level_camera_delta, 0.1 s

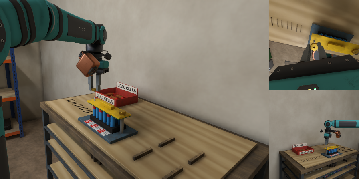R -163 221 813, 0 100 0, 94 0 -35, 24. Base. Camera 377, 1 26 97, 100 -5 0

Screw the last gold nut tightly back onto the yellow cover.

R499502500500500500490 B500500500
